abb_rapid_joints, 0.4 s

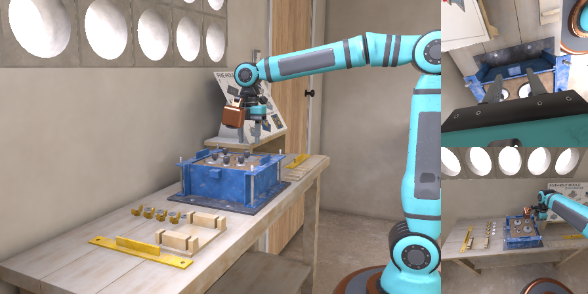R joints 3 -5 106 0 79 -82, 600 -31 143, -1 0 -100, -98 19 1, 50. Camera 304 1252 385, 29 -94 -20, -96 -30 -1
MoveAbsJ [3.2,-5.1,106.1,-0.3,79.3,-82.5], vmax, fine, tool0;
g_MoveTo 49.7;

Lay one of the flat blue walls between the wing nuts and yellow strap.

MoveAbsJ [2.7,-4.2,110.7,0.1,73.7,-82.1], vmax, fine, tool0;
